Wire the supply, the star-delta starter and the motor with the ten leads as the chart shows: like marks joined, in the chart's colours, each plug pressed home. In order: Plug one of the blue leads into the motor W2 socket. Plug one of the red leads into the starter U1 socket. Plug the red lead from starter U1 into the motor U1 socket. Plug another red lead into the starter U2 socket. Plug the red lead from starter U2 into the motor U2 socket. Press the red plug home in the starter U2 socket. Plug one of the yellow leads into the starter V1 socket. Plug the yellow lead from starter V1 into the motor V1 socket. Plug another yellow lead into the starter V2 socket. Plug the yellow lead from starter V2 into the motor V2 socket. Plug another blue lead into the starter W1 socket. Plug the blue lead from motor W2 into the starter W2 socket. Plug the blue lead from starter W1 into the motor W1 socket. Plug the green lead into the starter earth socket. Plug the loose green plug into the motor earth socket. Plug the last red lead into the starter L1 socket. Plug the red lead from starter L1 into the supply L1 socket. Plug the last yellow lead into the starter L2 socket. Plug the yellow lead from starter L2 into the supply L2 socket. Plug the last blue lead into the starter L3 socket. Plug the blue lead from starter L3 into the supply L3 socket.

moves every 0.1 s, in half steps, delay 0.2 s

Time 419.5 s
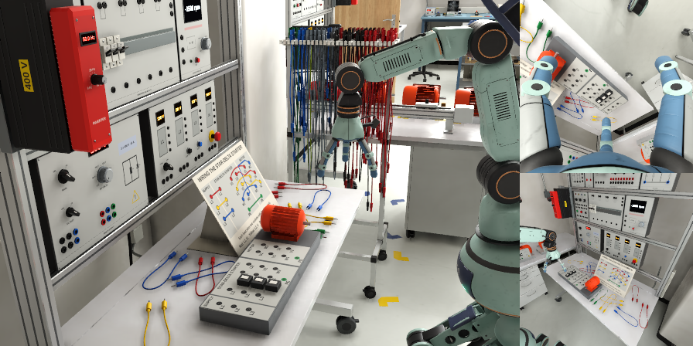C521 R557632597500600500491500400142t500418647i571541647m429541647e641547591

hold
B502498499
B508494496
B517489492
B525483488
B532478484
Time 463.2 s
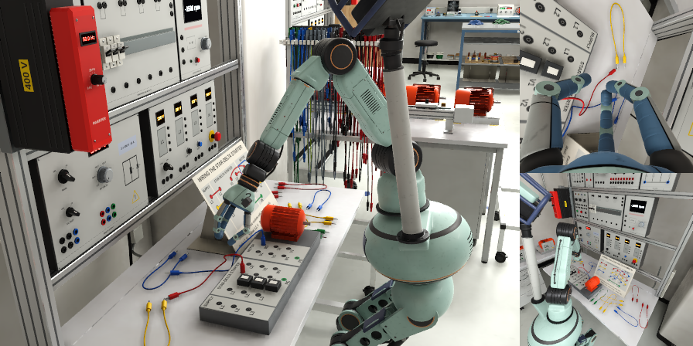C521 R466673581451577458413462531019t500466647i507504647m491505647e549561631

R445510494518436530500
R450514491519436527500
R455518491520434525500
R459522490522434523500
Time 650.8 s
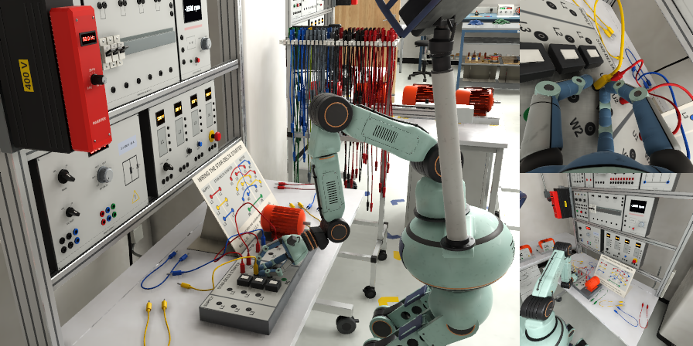C521 R495705590410537478469481593014t500469645i506503647m492502649e547595612

R492490498i508502501m495503503
R490490497i508502501m502504500
R492488498499500502500i504500500m508501497
R496486499t500499500i497500499m506500497
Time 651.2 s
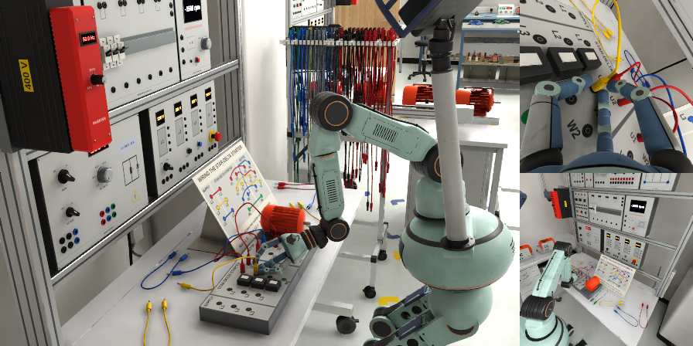C521 R493703590409536477469481593023t500469645i511505647m485504653e547594612

R496486499499500502500t500498501i494499499m502500498
Rm499501498
Rt500498501i496499500m499501498
Rm501500498
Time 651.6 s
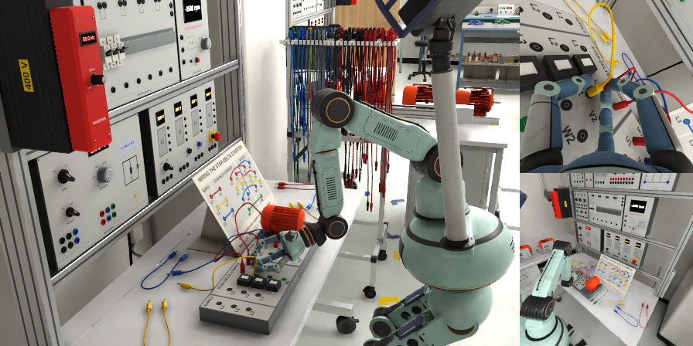C521 R492700589409534477469481593019t500468646i510505647m491504650e548592613

Rm501500498
Rt500504501i496498500m506497499
Rt500504500
Rt500505500
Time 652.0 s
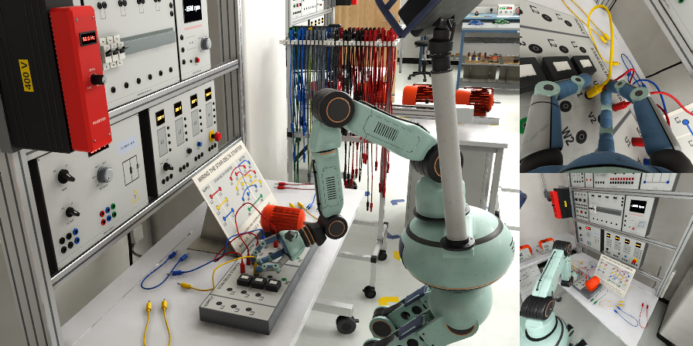C521 R492700589409534477469481593017t500467647i507504647m492504647e548592613

R502502501t500506500
R502504501
R500506500t500505500m503499498
R498508499t500506500
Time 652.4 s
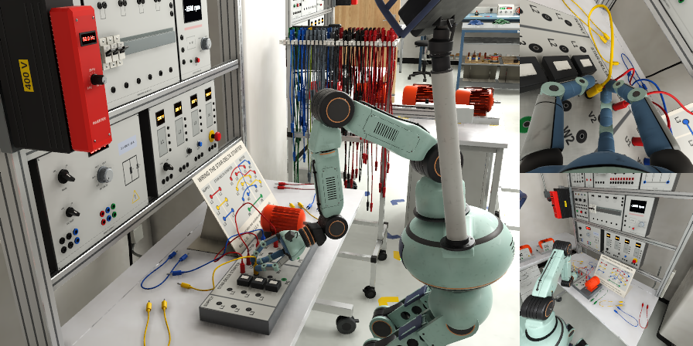C521 R493700589409534477469481593012t500473647i507503648m494503648e548592613

R498508501t500507497i488494493m512494493
R499510502t500518492i474486481m526485481
R500512500t500527483i464480465m536479465
R500514500t500529482i462480461m537478461
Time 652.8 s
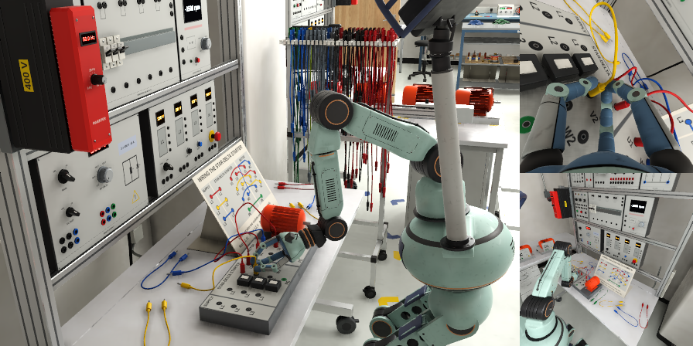C521 R492702589409534477469481593007t500478646i506501648m495503647e547594612

Rt500529482i461481461
Rt500528484m536478462
hold
hold
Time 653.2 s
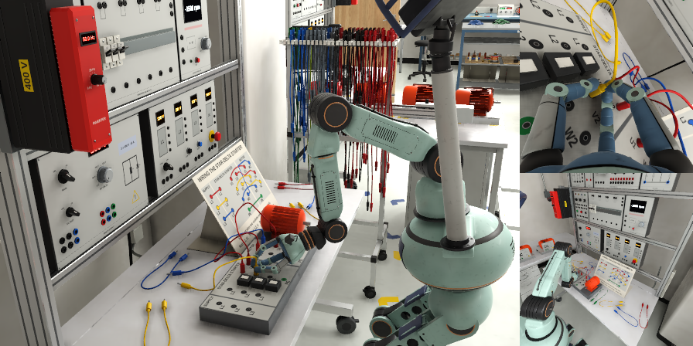C521 R492703589409534477469481593005t500480645i506500647m497503647e546595612

R501510502
R501514502
hold
hold
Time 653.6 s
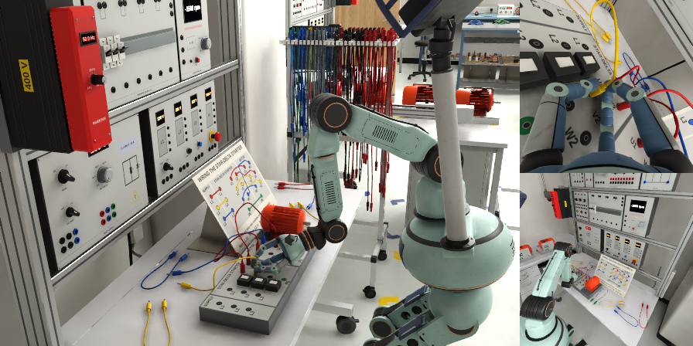C521 R492703589409533476469481593005t500480645i506500647m497503647e546596612

R501506502
R501502502
R501500502
hold
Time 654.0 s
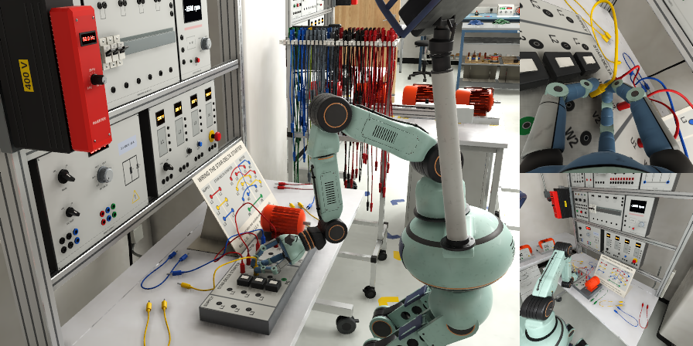C521 R492703589409534476469481593005t500480645i506500647m497503647e546596612

hold
Rt500493499i493499495m507495493
Rt500485499i501504500m495502500
Rt500487497
Rt500484499i500504500
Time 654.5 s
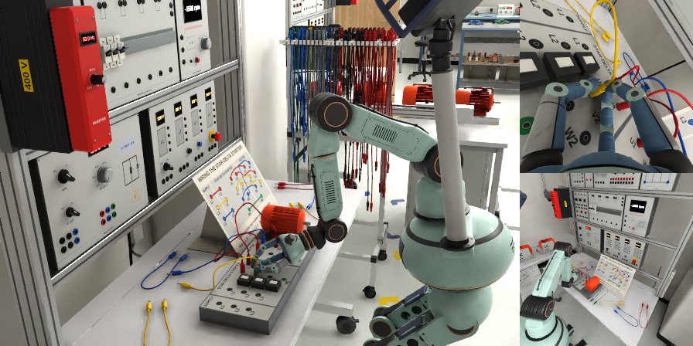C521 R492703589409534477469481593006t500478645i506500647m496503647e547595612

Rt500496502
Rt500501503
Rt500505503
hold
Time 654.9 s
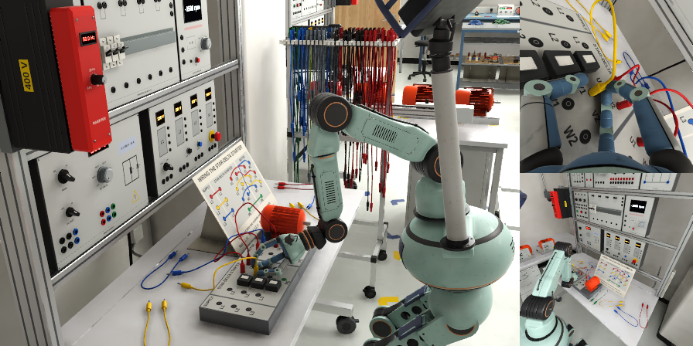C521 R492703589409534477469481593022t500461644i507504647m492505647e546595612

hold
hold
hold
R509494505
R519484508
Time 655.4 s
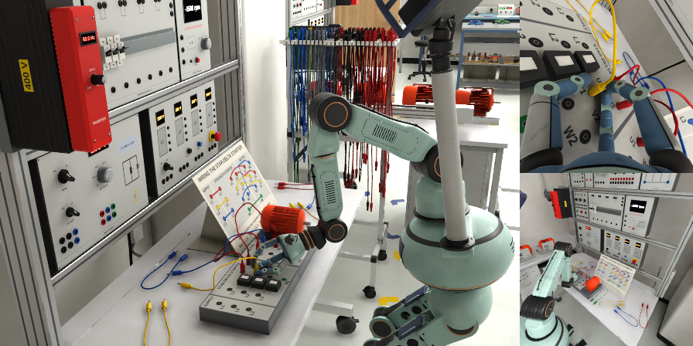C521 R492703589409534477469481593019t500466647i507504647m492505647e546595612

R524468509
R529456509501500498500
R525440506502500486500
R522430504506500473500
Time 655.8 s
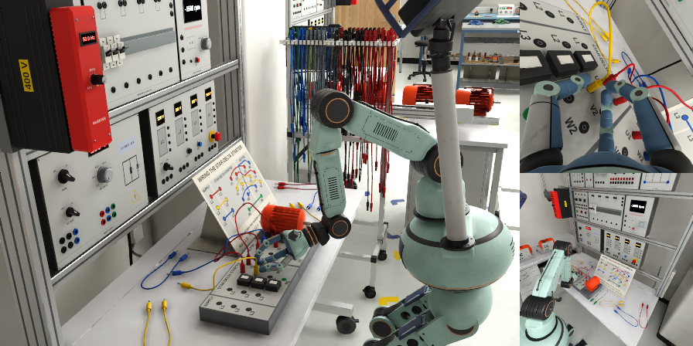C521 R497698591409535477469481593019t500466647i507504647m492505647e550588614

R522424504508500467500
R520430504508500467500
R512456503504500480500
R504484501502500492500
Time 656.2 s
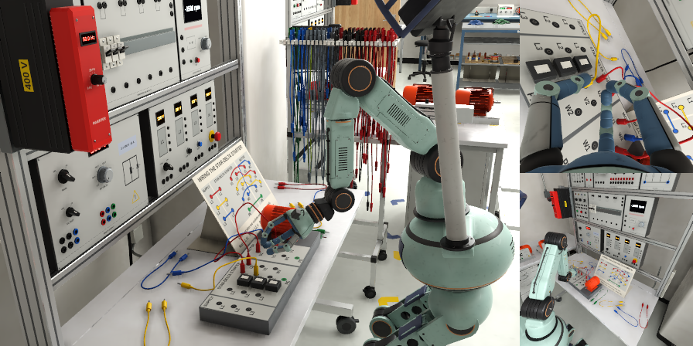C521 R501685592416550478466482592019t500466647i507504647m492505647e566569618

hold
hold
hold
hold
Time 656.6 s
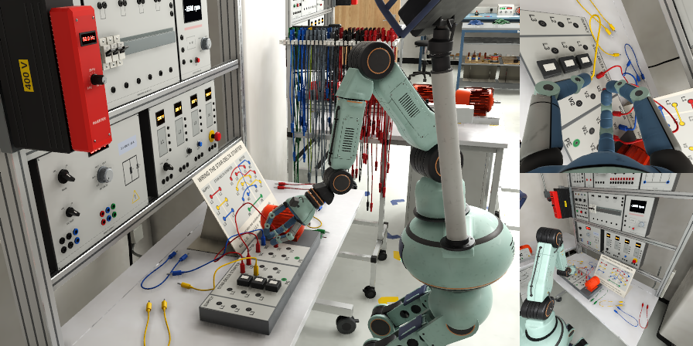C521 R503680593421558480464483592019t500466647i507504647m492505647e575561620

B505500500
B517499500
R496502501 B532498500
B544497500
B551496500
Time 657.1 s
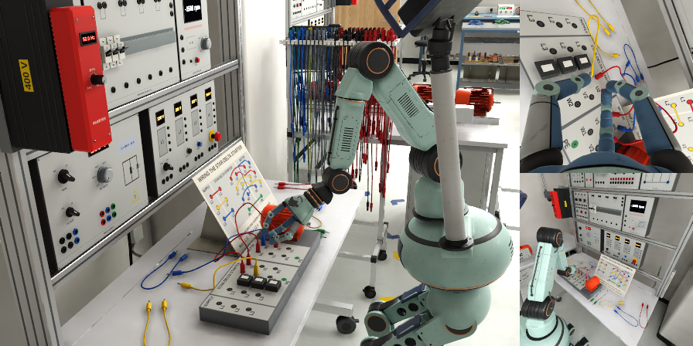C521 R501679593420557480464483592019t500466647i507504647m492505647e572561622

B549496500
B540497500
B525498500
hold
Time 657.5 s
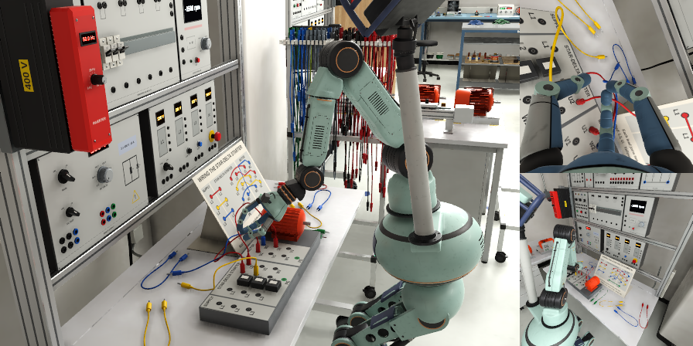C521 R479680603421558480464483592019t500466647i507504647m492505647e550562632

hold
hold
hold
hold
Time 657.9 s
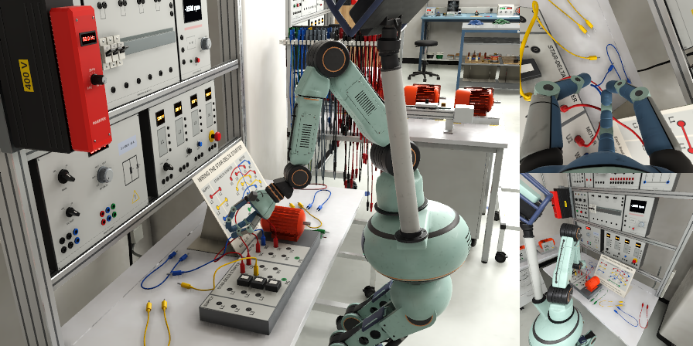C521 R475680605421558480464483592019t500466647i507504647m492505647e547562633

hold
hold
R504478499
R502456499506494500500
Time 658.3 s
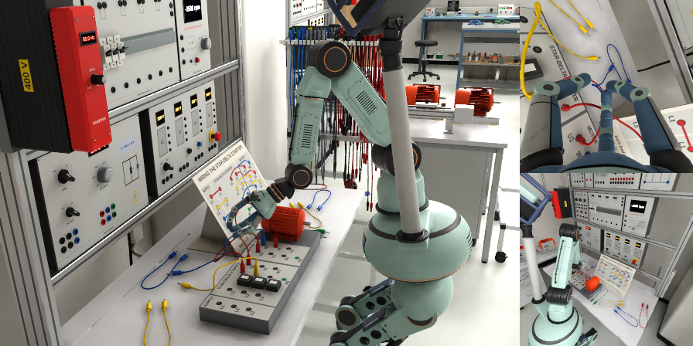C521 R476680605421558480464483592019t500466647i507504647m492505647e548562632

R488440490523478501500
R469434478537462501500
R455438470546454501500
R445448467546452501500
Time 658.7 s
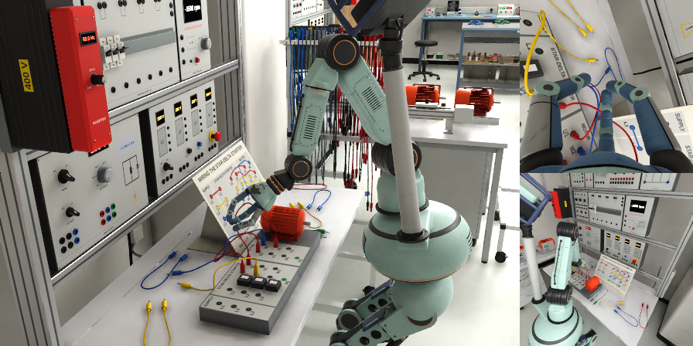C521 R474670603423559478454472585019t500466647i507504647m492505647e559555636

R437462465546450499500
R434478464547450497500
R432502463546450493500
R434522464545448490500
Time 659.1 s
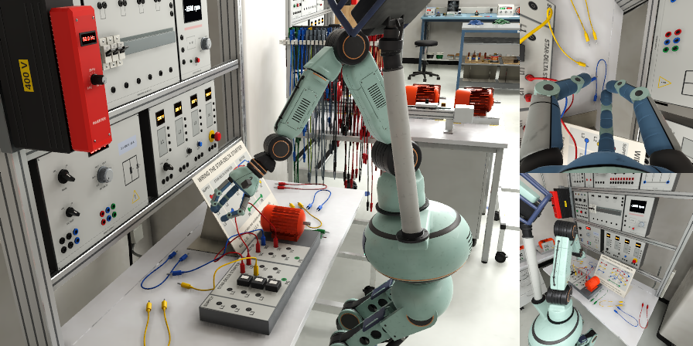C521 R464661597430566473432450554019t500466647i507504647m492505647e560554636

R437538467543446488500
R445550469540444485500
R453560476539442482500
R461566484537440482500
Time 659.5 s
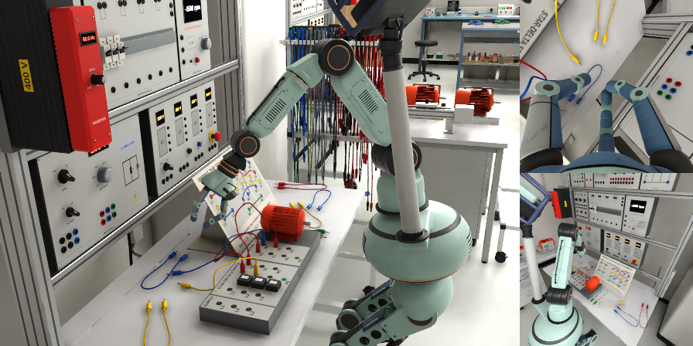C521 R448666588448582474416446498019t500466647i507504647m492505647e543565629

R470570489533438481500
R477572493531440480500
R484576497531440480500
R487580500531438480500
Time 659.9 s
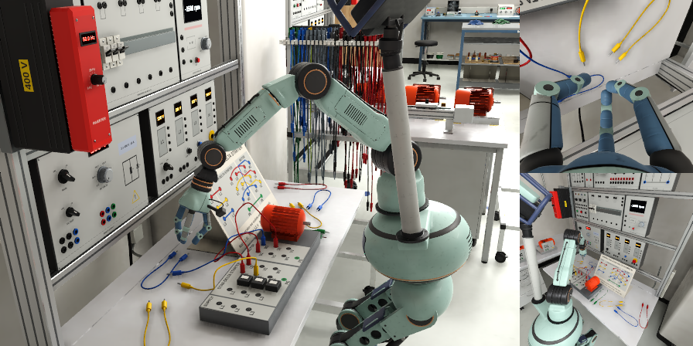C521 R441681584472594479423465447019t500466647i507504647m492505647e528582623

R489578501529438479500
R492578500527442479500
R494564498517460484500
R498546499508480494500
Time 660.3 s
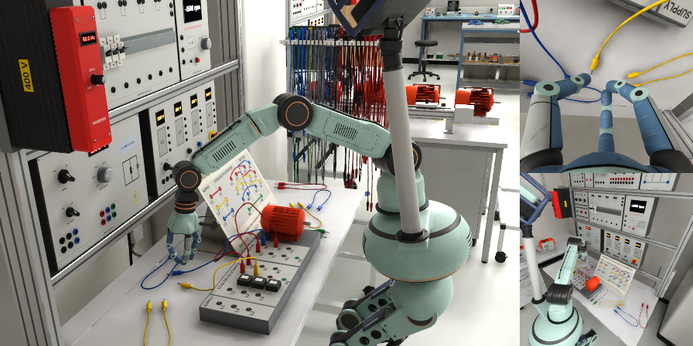C521 R439696585492599492449489415019t500466647i507504647m492505647e519599618

R499524502504492499500
R500508500
hold
hold
